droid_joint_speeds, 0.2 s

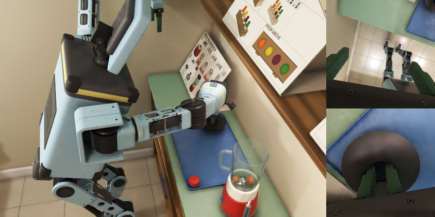R joints 111 -4 -108 49 -82 73 84, 591 19 819, 0 0 -100, -51 -86 0, 18. L joints 17 139 38 102 143 -96 37, 381 289 1252, 0 0 -100, 0 -100 0, 110. Torso joints 416. Base. Camera 48 -1000 1889, 20 73 -65, 96 -28 -1

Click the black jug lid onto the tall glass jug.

[0.40, 0.35, 0.13, 0.68, 0.09, 0.22, 0.24, 0.76, -0.01, 0.00, 0.00, 0.00, 0.00, 0.00, 0.00, 0.00, 0.000, 0.000, 0.000, 0.00]
